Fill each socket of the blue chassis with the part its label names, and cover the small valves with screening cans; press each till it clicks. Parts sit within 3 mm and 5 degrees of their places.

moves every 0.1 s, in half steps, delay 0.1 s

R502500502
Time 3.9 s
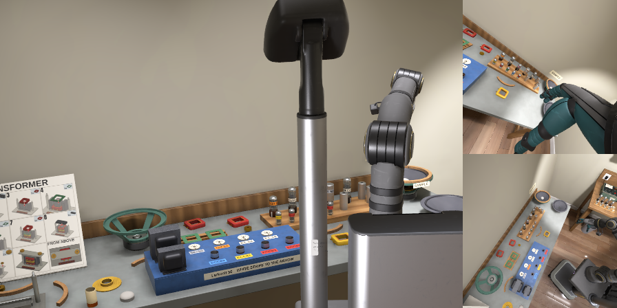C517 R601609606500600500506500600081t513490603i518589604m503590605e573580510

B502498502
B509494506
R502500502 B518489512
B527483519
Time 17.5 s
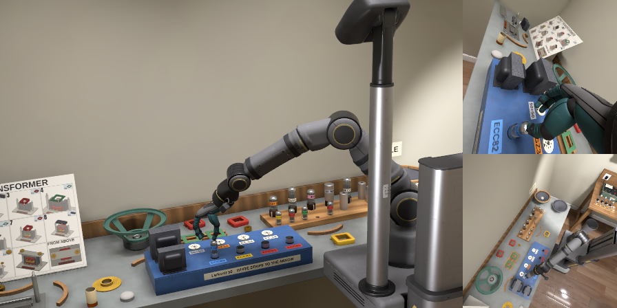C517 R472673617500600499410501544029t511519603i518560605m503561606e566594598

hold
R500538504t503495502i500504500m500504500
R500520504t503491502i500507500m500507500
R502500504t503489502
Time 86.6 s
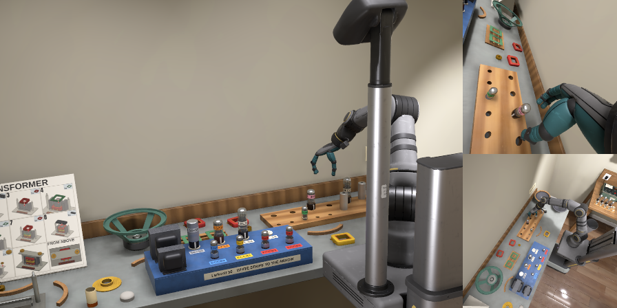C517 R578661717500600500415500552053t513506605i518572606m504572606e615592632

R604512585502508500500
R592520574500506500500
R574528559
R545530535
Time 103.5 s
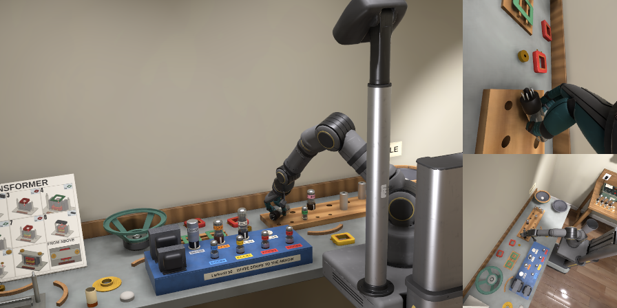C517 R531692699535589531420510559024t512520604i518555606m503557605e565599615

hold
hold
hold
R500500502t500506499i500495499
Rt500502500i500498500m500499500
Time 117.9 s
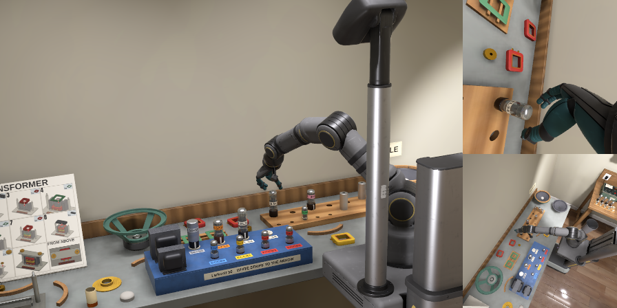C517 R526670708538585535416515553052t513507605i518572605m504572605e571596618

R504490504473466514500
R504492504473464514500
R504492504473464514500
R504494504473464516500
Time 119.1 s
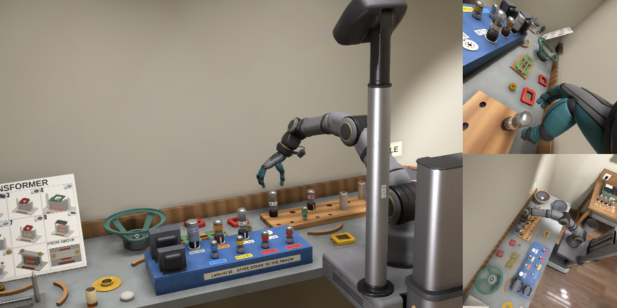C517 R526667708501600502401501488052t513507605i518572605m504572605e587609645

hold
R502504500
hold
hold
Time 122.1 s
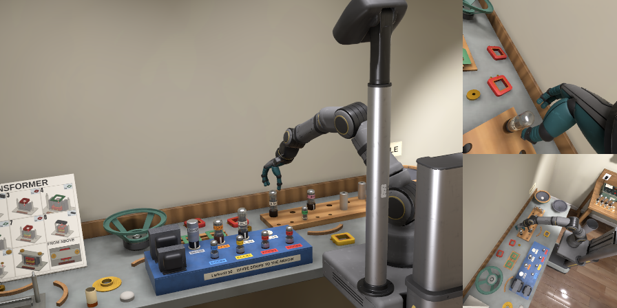C517 R526669707500600500443500582052t513507605i518572605m504572605e578594623

R500500500500546500500
R500500500500546500500
R500498502500546500500
R500498502500544500500
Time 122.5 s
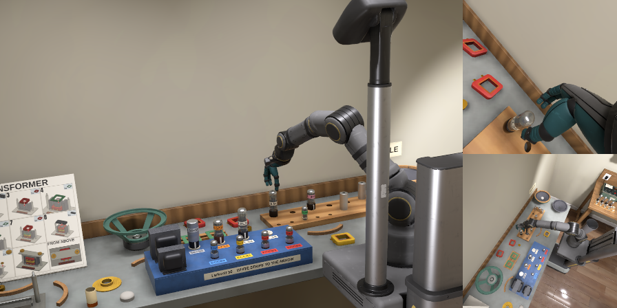C517 R526669707500600500468500595052t513507605i518572605m504572605e570596617

R502500502500544500500
R502500500500542500500
R502498502502528500500
R500498502502514500500
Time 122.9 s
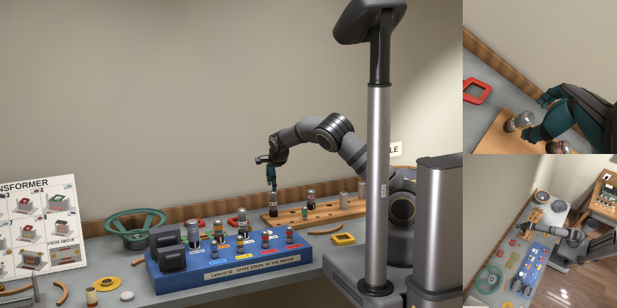C517 R526669707500600500492500600052t513507605i518572605m504572605e563600613

hold
hold
R502500500
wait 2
R502500502498486500500
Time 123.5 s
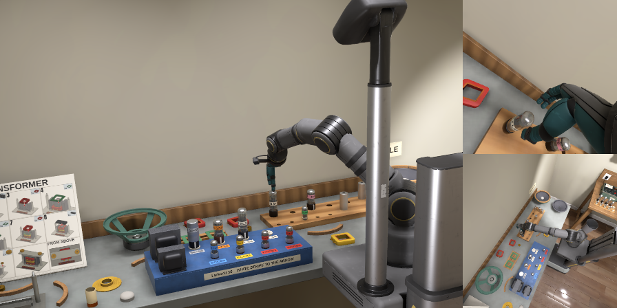C517 R526669707500600500494500600052t513507605i518572605m504572605e563601613

R502500502498470500500
R502500502500460500500
R502498500500456502500
R502498500500456502500
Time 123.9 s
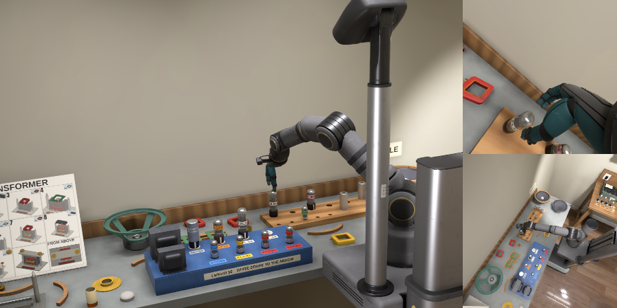C517 R526669708500600500477500597052t513507605i518572605m504572605e568597616

R502496500500456502500
R502498500500456500500
R502498500500454500500
R502498502500454500500
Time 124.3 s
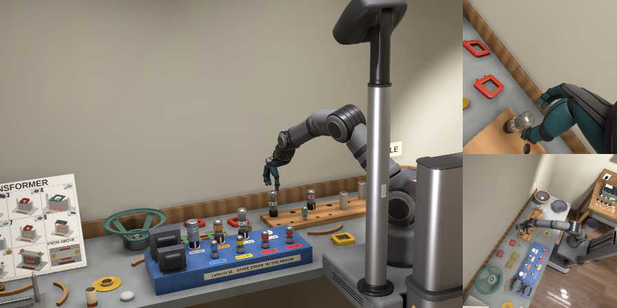C517 R526669707500600500455500589052t513507605i518572605m504572605e575594620

R502496502500454502500e534500532
R502498502500454502500
R502500500500454500500
R502500500500454500500
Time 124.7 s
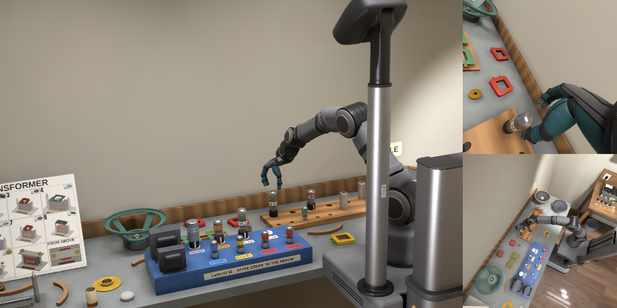C517 R526668707500600500432500573052t513507605i518572605m504572605e581594626

R500498500500454500500
R502498502500454500500
R502500502500454500500
R502500502498454500500
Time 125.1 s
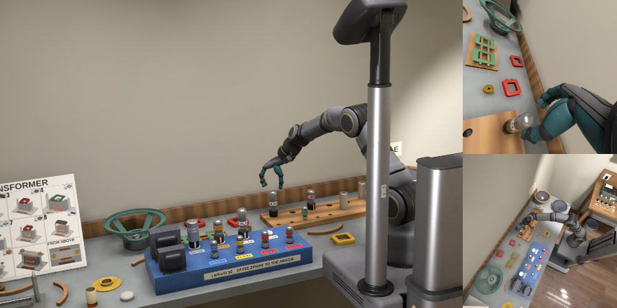C517 R526668707500600500412500548052t513507605i518572605m504572605e586597633

R502500500498454502500
R502500500500454502500
R502500500500454500500
R502500500500454500500
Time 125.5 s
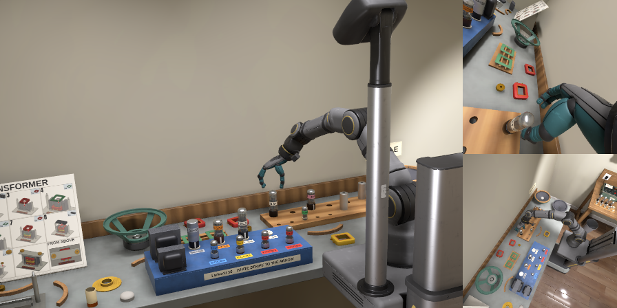C517 R526669707499600500402500521052t513507605i518572605m504572605e588601639

R502500500500456500500
R502500500500456500500
R500498500500456500500
R500500502500456500500
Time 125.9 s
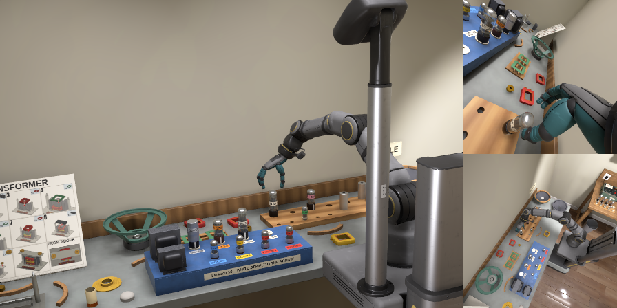C517 R526669707500600500400500493052t513507605i518572605m504572605e587608644

R500500502500460500500
R502500500500472500500
hold
hold
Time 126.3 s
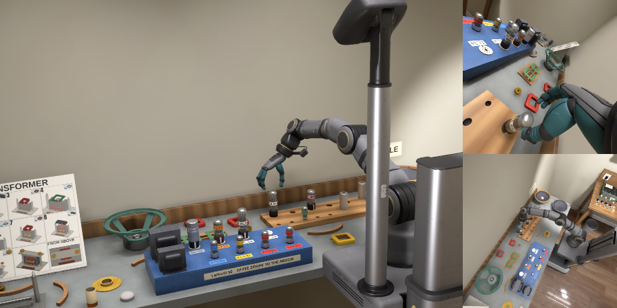C517 R526669707500600500404500472052t513507605i518572605m504572605e585615648

hold
R504524498t500502500i500497500m499497500
R506548498t500504500i500495500m499495500
R506560498i500495500m500495500
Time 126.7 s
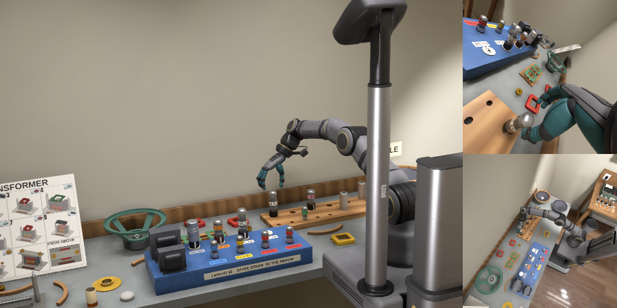C517 R526670707500600500404500471051t513508605i518571605m504571605e585615648

R502554500t500504500i500495500m500495500
R502534500t500504500i500495500m500495500
Rt500504500i500495500m500495500
R502502500t500504500i500495500m500495500
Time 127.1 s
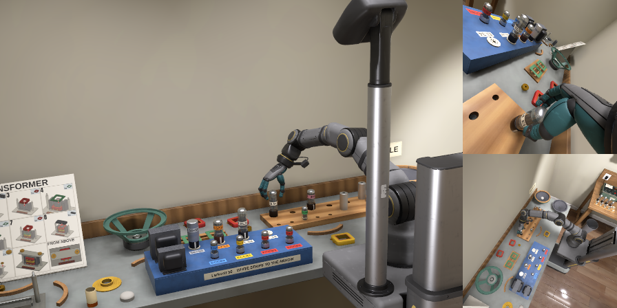C517 R527680707500600500404500471038t513513605i518564605m503564605e586617649

Rt500504500i500495500m500495500
Rt500505500i500495500m500495500
Rt500505500i500495500m500495500
Rt500506500i500495500m500495500
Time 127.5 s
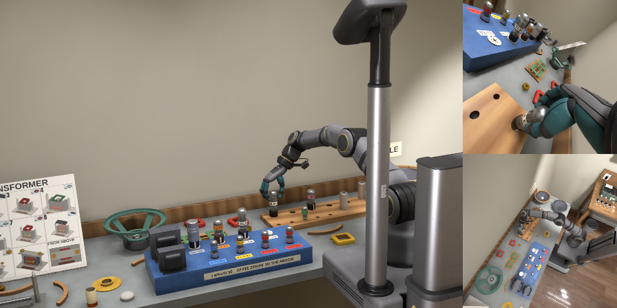C517 R527680707500600500404500471028t513518605i518558605m503558605e586617649

R500496500t499506500i500495500m500500501
R500476500t499501499i500497500m500501500
R500456496500502500500t500506498m500498499
R499444482500510500500t501509498i500496498m500495498
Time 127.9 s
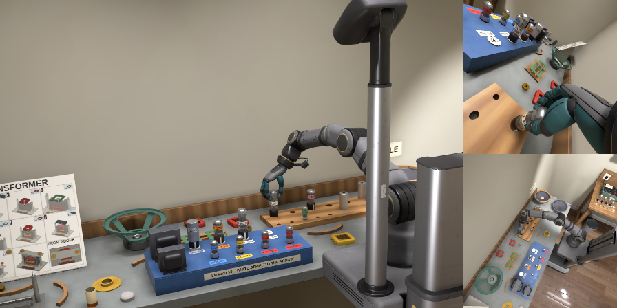C517 R527678707500600500404500471024t512519605i518555606m503558606e586616649

R496446466498520500500t501508499m500497499
R492458450498532500500m500497499
R492470444500540500500t501508498i500495499
R492480442500544500500t501509498m500496499
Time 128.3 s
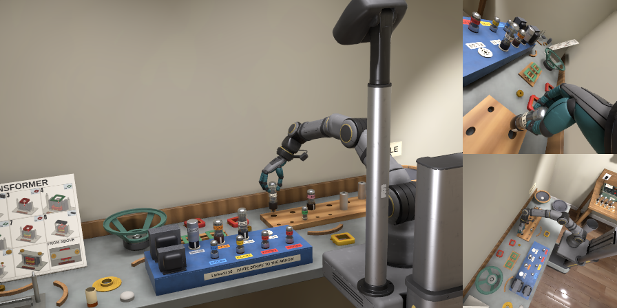C517 R526669701500600499401500485023t513521605i518555605m503557605e589602640

R494484444500546500500
R494488446500546500500t500509498
R492488448500546500500m501496499
R492488450500546500500
